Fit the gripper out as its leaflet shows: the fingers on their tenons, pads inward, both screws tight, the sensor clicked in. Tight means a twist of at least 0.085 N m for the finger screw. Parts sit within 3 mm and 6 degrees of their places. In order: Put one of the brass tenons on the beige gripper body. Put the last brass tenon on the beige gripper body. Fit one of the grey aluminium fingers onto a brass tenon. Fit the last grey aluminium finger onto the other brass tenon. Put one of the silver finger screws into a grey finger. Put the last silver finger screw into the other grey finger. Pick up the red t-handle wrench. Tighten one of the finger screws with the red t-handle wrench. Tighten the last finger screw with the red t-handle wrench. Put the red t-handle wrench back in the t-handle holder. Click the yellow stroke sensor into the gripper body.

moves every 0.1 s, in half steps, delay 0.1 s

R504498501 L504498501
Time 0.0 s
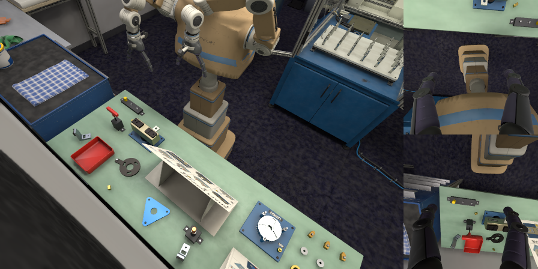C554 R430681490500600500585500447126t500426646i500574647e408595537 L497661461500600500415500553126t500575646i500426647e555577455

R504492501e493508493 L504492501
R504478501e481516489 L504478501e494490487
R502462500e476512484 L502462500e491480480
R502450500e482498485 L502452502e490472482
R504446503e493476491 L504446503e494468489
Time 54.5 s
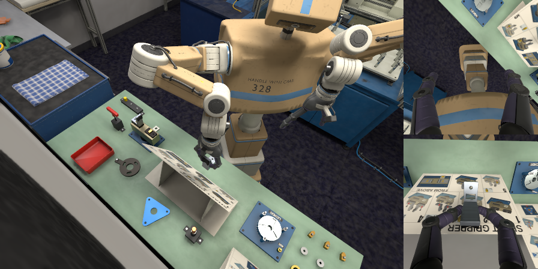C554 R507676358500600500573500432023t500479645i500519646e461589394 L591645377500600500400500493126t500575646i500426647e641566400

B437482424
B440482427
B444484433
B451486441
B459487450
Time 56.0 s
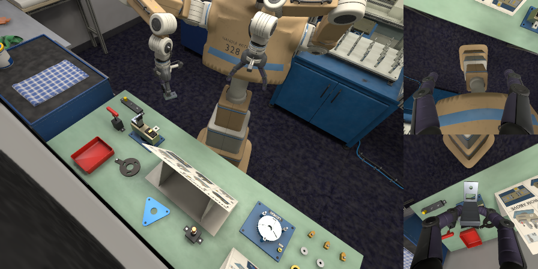C554 R469676438500600499542499409023t500479645i500519646e439590480 L554645423500600500405500531126t500575646i500426647e610566423

hold
hold
hold
R491508495500514500500
R477524480500534500500
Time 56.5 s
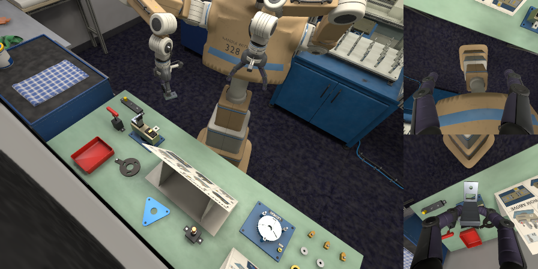C554 R468677436500600500538500408023t500479645i500519646e439590479 L554645423500600500405500531126t500575646i500426647e610566423

R457546461500560500500
R439566445500582500500
R425580435500598502500
R423584434498600502500e511560451
R439580447498582502500
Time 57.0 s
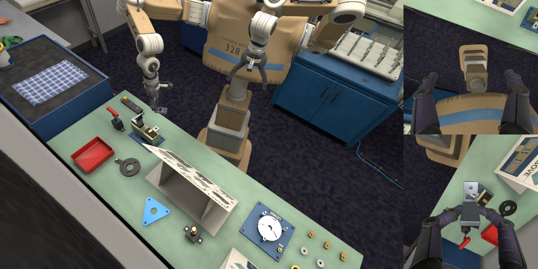C554 R451696421501600501464501407023t500479645i500519646e440604469 L554645423500600500405500531126t500575646i500426647e610566423

R457572463497562504500e509566467
R476554482497536504500
R493534495498514502500
R500512498
R504500501
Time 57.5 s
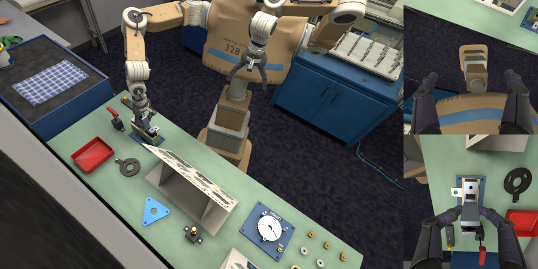C554 R444709416500600501438500421023t500479645i500519646e441614464 L554645423500600500405500531126t500575646i500426647e610566423

hold
hold
hold
R502496502
hold
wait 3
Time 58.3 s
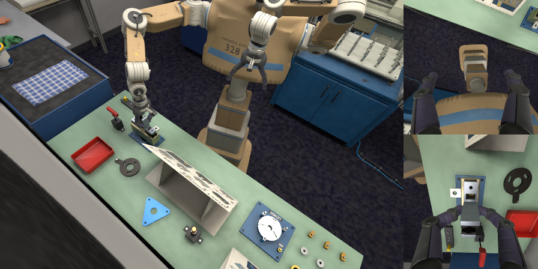C554 R444709416500600500438500421023t500479645i500519646e441614464 L554645423500600500405500531126t500575646i500426647e610566423

hold
R506500503498500500500
R506504503496500499500
R503512505
R504516503
R504514501
R504508503
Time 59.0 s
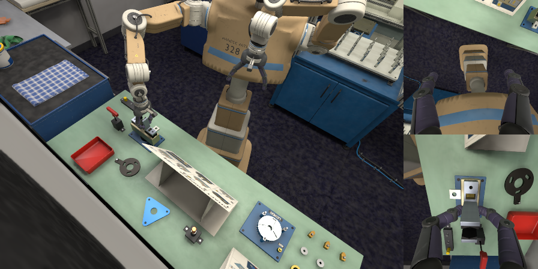C554 R444713416500600498438499421023t500479645i500519646e441617465 L554645423500600500405500531126t500575646i500426647e610566423

hold
hold
R504498503t500520492i500471486
Rt500507498i500489497
Rt500499500i500501500
Rt500497500i500503500
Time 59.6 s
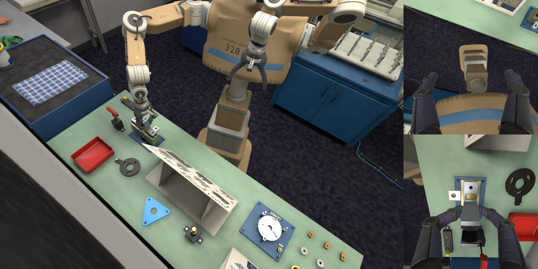C554 R445714416500600498438499421027t500477645i500521646e441617465 L554645423500600500405500531126t500575646i500426647e610566423

Rt500495500i500504500
Rt500493500i500507500
Rt500496501
Ri500504500
hold
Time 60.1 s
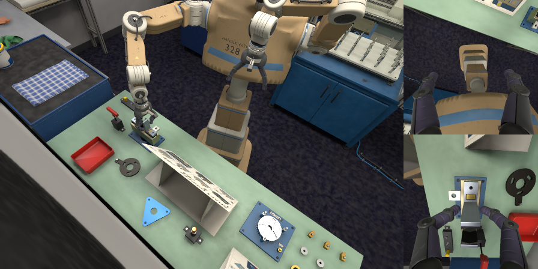C554 R445714416500600498438499421040t500471646i500528646e441617465 L554645423500600500405500531126t500575646i500426647e610566423

hold
R502486502
R502472502
R504452503
R504440503
R504448503
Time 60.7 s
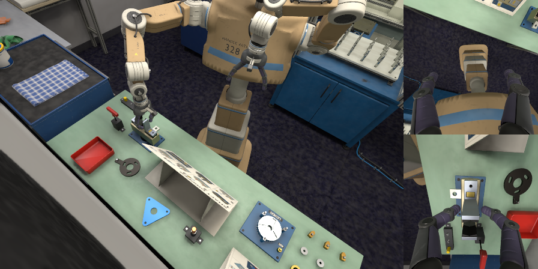C554 R444707416500600498438498421040t500471646i500528646e440613467 L554645423500600500405500531126t500575646i500426647e610566423

R504464503
R504480501
hold
hold
hold
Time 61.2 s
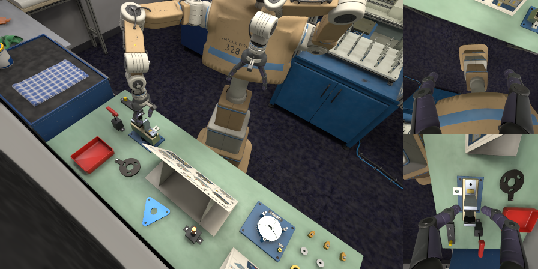C554 R445701416500600498438499421040t500471646i500528646e440610467 L554645423500600500405500531126t500575646i500426647e610566423

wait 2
Rt500498501i500502501
Rt500487503i500513503
Rt500471504i500529504
Rt500465501i500538500
Rt500472497i500532496
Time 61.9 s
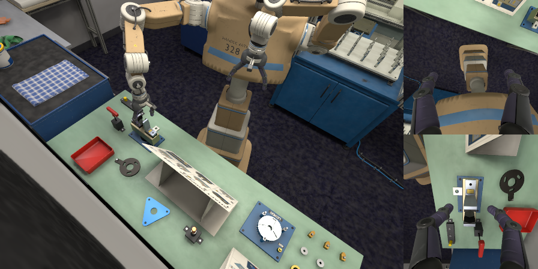C554 R445701416500600498438499421106t500438650i500561650e440610467 L554645423500600500405500531126t500575646i500426647e610566423

Rt500482496i500519496
Rt500490497
R502496502
hold
R501486506t500512500i500488500
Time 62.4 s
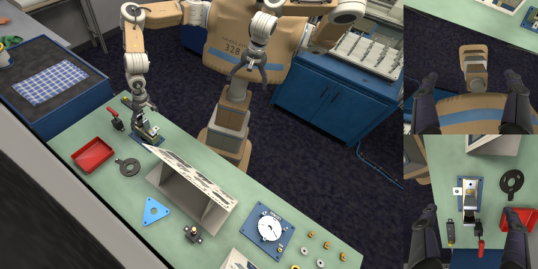C554 R444701416500600498438499421126t500425646i500574647e440610467 L554645423500600500405500531126t500575646i500426647e610566423

R498468512t500513500
R489466531t500511499i500490499
R477482559t500507499i500490499e473486549
R461508585t500506500i500489500
R453534600t500506500i500488500
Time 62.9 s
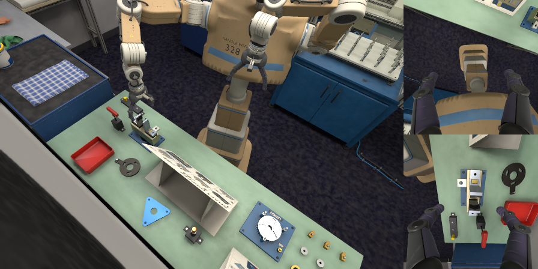C554 R439697428500600498438498421097t500442646i500555647e433608479 L554645423500600500405500531126t500575646i500426647e610566423

R450558606502500498500t500506500i500488499
R450576608t500507500i500488495
R452590608502500500500t500508500i500488489
R452592606502500502500t500508500i500487486e487558579 Le498502500
R458588593t500508496i500489489
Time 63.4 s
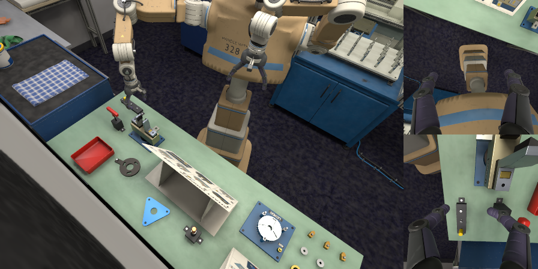C554 R423721459500600500438500421062t500454646i500532634e426620502 L554645423500600500405500531126t500575646i500426647e610566423

R467588576t500508492i500490494
R479572547t500508489i500491498
R491548523t500512488i500493500
R499524506t500510492i500495500
R504506501t500508496i500495500
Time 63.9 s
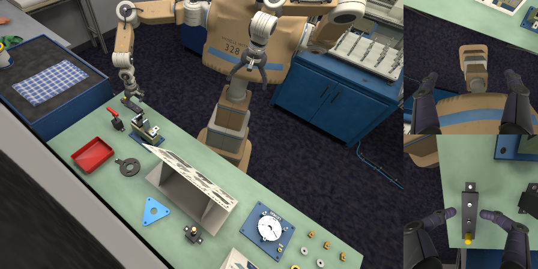C554 R419736467500600500439500421036t500470631i500522631e426627506 L554645423500600500405500531126t500575646i500426647e610566423

Rt500505499
R504496503t500505500
Rt500508500
Rt500504499i500498499
R502496500t500505497i500492496
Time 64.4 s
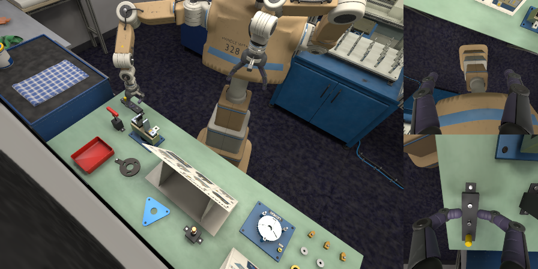C554 R419736468500600500439500421023t500479630i500518630e426627507 L554645423500600500405500531126t500575646i500426647e610566423

Rt500500499i500498499
Rt500503499i500494498
Rt500501502i500504503
Ri500504502
hold
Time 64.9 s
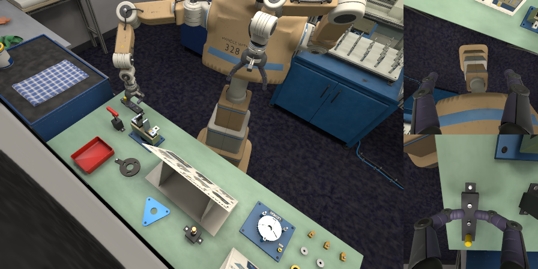C554 R419736467500600500439500421018t500482630i500516630e426627506 L554645423500600500405500531126t500575646i500426647e610566423

hold
hold
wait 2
R504510503502500500500
R504522503
R504526503
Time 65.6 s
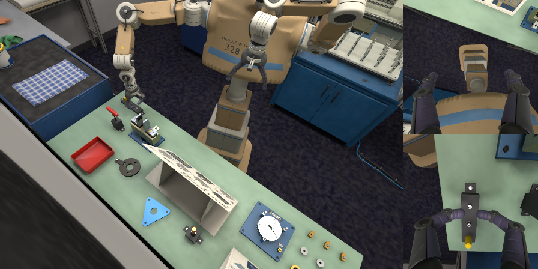C554 R419739468500600501439501421020t500482630i500518630e426629504 L554645423500600500405500531126t500575646i500426647e610566423

R504524501t500506500i500495500
R504514503
Ri500495500
Rt500503500i500495500
Rt500503500i500495500
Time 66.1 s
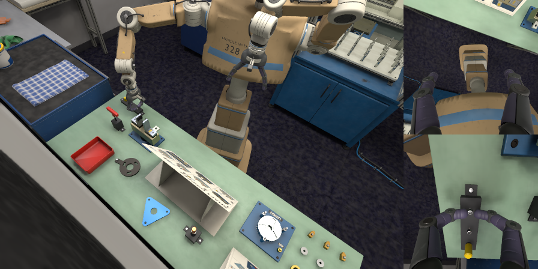C554 R419743468500600501439500421008t500488630i500512631e426631503 L554645423500600500405500531126t500575646i500426647e610566423

Rt500503500i500495500
Rt500499500i500499500
Rt500502498i500496497
Ri500495496
Rt500504498i500495497
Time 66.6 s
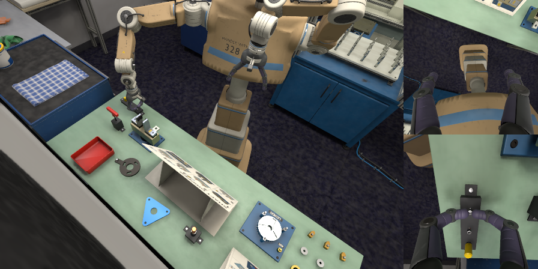C554 R419743468500600500439500421004t500489630i500509630e426631503 L554645423500600500405500531126t500575646i500426647e610566423

Ri500494497
Rt500505497i500493496
Ri500492496
Rt500504498i500494497
R502488502
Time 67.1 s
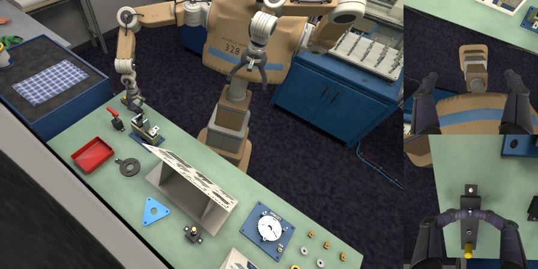C554 R419743468500600501439500421004t500489630i500510631e426631503 L554645423500600500405500531126t500575646i500426647e610566423

R502480502
R502476502
R504476501
R504484501
hold
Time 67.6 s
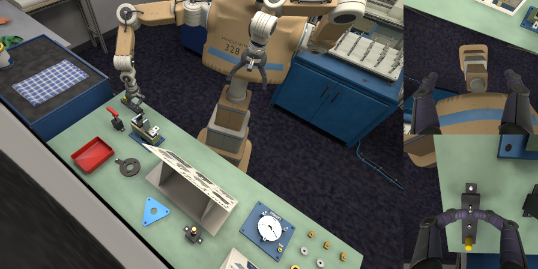C554 R419738468500600500439500421004t500489630i500510631e426629505 L554645423500600500405500531126t500575646i500426647e610566423

hold
hold
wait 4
R502484500
R502468498500492500500
R505444495500464500500
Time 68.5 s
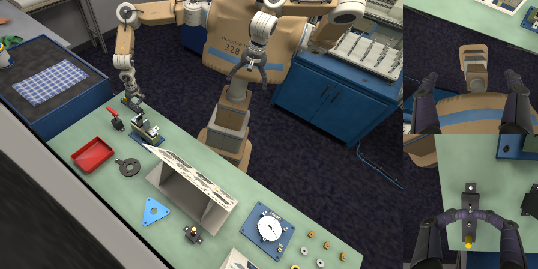C554 R419734467500600500443500418004t500489630i500510631e426627507 L554645423500600500405500531126t500575646i500426647e610566423

R506424487500434500500
R507412477500412502500
R509410467502400502500t500504497i500492496
R512422459502394500500t500505497i500491495
R513436451502392500500t500506496i500490494
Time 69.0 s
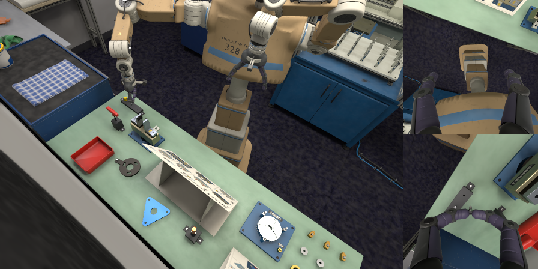C554 R421715460499600499516499401004t500489630i500509631e425621508 L554645423500600500405500531126t500575646i500426647e610566423

R514460447502392500500t500507495i500489493
R514482447502396502500t500508495i500488492e506482442
R514492447500394502500e508484443
R514496447500394502500e510488445
R513498449502396502500e512490443
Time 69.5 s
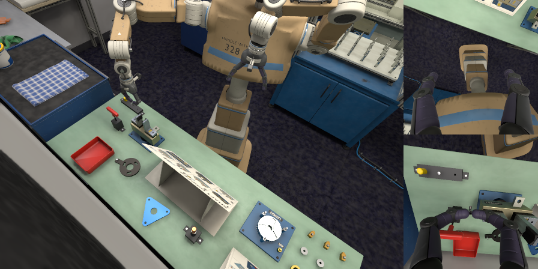C554 R424710444499600499596501470004t500489630i500510631e427616494 L554645423500600500405500531126t500575646i500426647e610566423

R513496449502394502500e517492440
R511496453500394502500e518488448
R510496461500396502500e516490456
R511494469500400502500e513502468
R509498477500406502500
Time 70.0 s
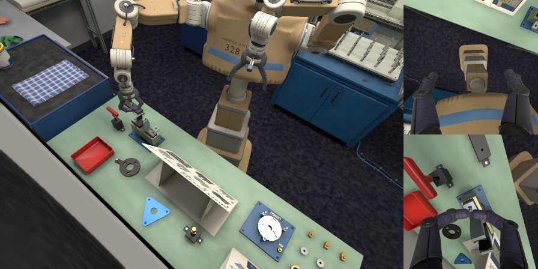C554 R426710433499600499584502555004t500489630i500510631e431614482 L554645423500600500405500531126t500575646i500426647e610566423

R506518487500436500500
R503532494500468500500
R502524500
R504506503498496502500t500506496i500489494
R504496503t500504498i500493496
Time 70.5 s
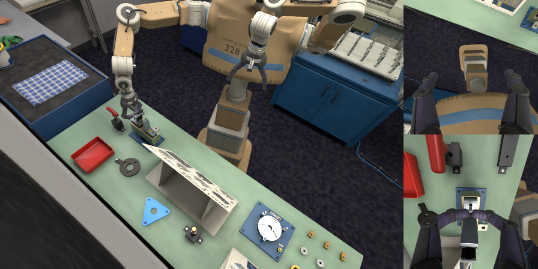C554 R426715431499600499562502579004t500489630i500509631e432617479 L554645423500600500405500531126t500575646i500426647e610566423

Rt500503498i500494497
hold
hold
hold
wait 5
R501496504498500498500
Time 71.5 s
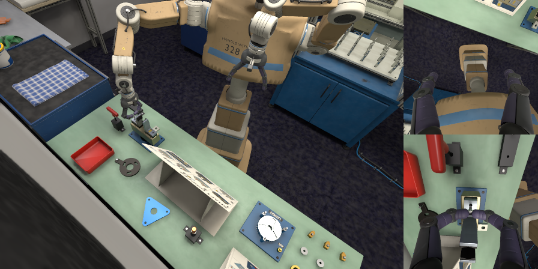C554 R426715431499600498562502579004t500489630i500509631e432617479 L554645423500600500405500531126t500575646i500426647e610566423

R499498504497500495500
R501502504
R502506502
R504506503
R504504503
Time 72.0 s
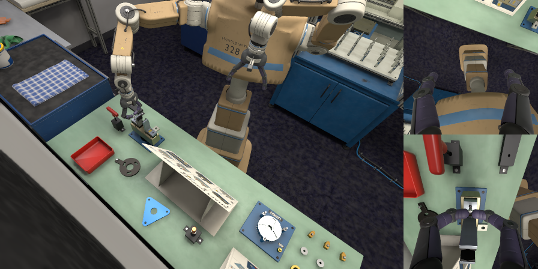C554 R426717431501600497562502579004t500489630i500509631e431618480 L554645423500600500405500531126t500575646i500426647e610566423

hold
hold
hold
R504502501
R504506501
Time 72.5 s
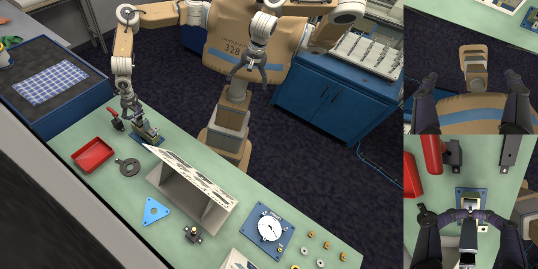C554 R426717431501600497562502579004t500489630i500509631e432618480 L554645423500600500405500531126t500575646i500426647e610566423

R502508502
R502506502
R504502503
hold
hold
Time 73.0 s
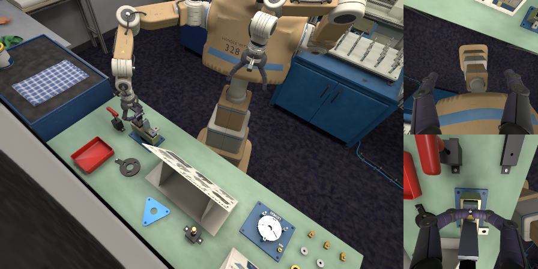C554 R426719431501600497562502579004t500489630i500509631e432619479 L554645423500600500405500531126t500575646i500426647e610566423

Rt500502499i500497498
Rt500501500i500500501
Rt500498500i500502500
Rt500495500i500505500
Rt500493500i500508500
R502498502t500496500i500506500
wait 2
